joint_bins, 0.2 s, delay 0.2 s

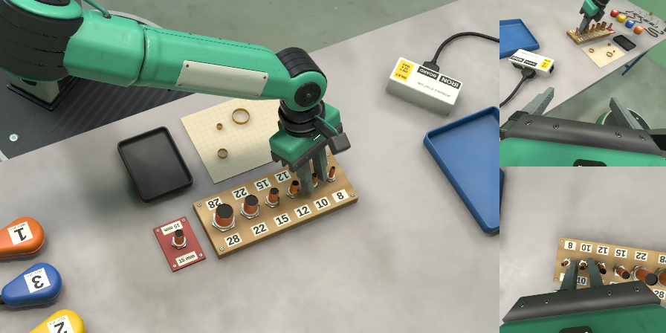R joints -57 144 44 95 -84 56 69, 693 -278 43, 33 -9 -94, -28 -96 -1, 21. L joints 47 30 -25 108 -94 87 -23, 585 99 110, 12 -78 -61, -98 -20 5, 110. Torso joints 512. Camera 859 -941 1190, -20 47 -86, 87 49 7

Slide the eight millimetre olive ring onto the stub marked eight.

140 125 129 136 133 135 128 41 128 128 128 128 128 128 128 255 128
